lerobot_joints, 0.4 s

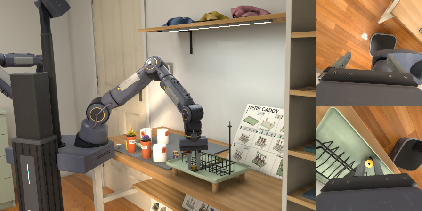R joints 66 37 -50 82 40 57 31, -4 -687 72, 0 0 -100, -42 91 0, 24. L joints -34 -27 -18 126 -27 87 22, 221 269 289, 0 0 -100, 0 -100 0, 110. Torso joints 504. Base. Camera -1307 -1115 564, 90 40 -17, 40 -92 -4
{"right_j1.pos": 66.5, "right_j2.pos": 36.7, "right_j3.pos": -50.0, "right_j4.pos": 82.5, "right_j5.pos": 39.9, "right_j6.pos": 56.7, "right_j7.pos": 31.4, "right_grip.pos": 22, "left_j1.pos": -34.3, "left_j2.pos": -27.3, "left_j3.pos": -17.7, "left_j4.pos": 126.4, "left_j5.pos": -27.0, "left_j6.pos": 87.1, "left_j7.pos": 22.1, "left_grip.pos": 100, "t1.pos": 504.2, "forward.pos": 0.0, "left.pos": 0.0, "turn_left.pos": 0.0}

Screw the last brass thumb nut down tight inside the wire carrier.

{"right_j1.pos": 61.9, "right_j2.pos": 41.0, "right_j3.pos": -59.8, "right_j4.pos": 82.2, "right_j5.pos": 48.1, "right_j6.pos": 60.6, "right_j7.pos": 81.6, "right_grip.pos": 0, "left_j1.pos": -34.3, "left_j2.pos": -27.2, "left_j3.pos": -17.7, "left_j4.pos": 126.4, "left_j5.pos": -27.0, "left_j6.pos": 87.1, "left_j7.pos": 22.1, "left_grip.pos": 100, "t1.pos": 504.2, "forward.pos": 0.0, "left.pos": 0.1, "turn_left.pos": 0.0}
